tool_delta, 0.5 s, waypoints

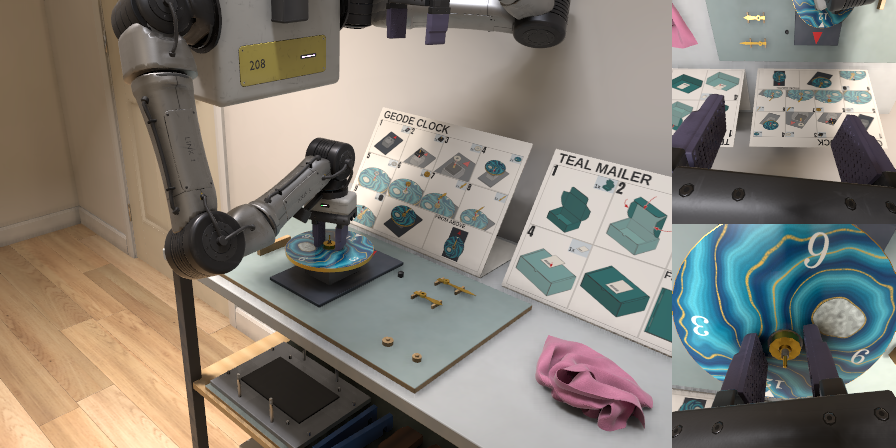R -8 571 1165, 0 100 0, -93 0 36, 35. L 141 167 1170, -3 100 -5, -56 2 83, 94. Base. Camera 670, 0 42 91, 100 -1 0

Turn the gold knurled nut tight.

R500500500499500418500 L500500500 B500500500
